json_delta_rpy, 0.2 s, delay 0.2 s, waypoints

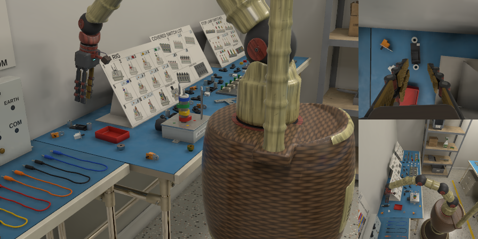R 786 -221 136, 20 1 -98, 3 -100 -1, 42. Base. Camera -191 1031 615, 39 -85 -35, -91 -41 -2

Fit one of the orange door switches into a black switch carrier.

{"arm": {"position": {"x": 69.6, "y": 9.6, "z": -54.1}, "rotation": {"roll": 0.1, "pitch": -2.7, "yaw": 0.1}}, "base": {"forward": 0.0, "left": -0.3, "turn_left": 0.0}}
